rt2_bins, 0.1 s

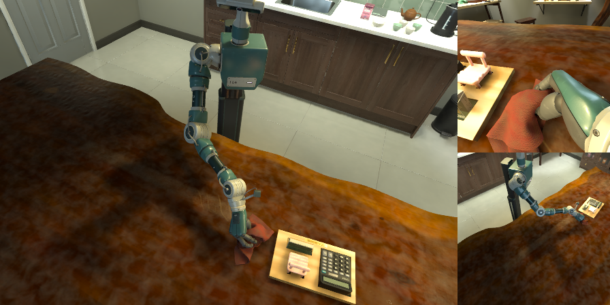R 732 45 788, 27 55 -79, 91 -42 2, 1, tips -5 37 121, 24 46 124, 8 59 129, -10 43 56, -22 42 50. Base. Camera 1269 -147 1840, -70 8 -71, 5 100 7

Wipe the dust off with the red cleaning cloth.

0 115 128 128 127 128 130 255 128 128 128 128 128 128 128 128 128 128 128 128 128 128 128 128 128 128
